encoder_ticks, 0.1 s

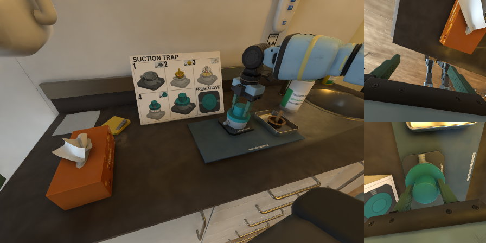R joints -27 124 50 81 111 -83 -74, 547 -447 991, 0 0 -100, -100 -2 0, 56. L joints 143 54 -86 114 -66 105 -116, 418 253 1102, 0 0 -100, 0 -100 0, 110. Torso joints 393. Base. Camera 198 -34 1309, 72 -31 -62, -40 -92 0
1740,3462,2611,2975,3305,1104,1211,56,3670,2664,1070,3349,1294,3246,728,110,393,0,0,2048

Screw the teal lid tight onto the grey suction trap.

1727,3457,2633,2974,3295,1095,912,56,3670,2664,1070,3349,1294,3246,728,110,393,0,0,2048
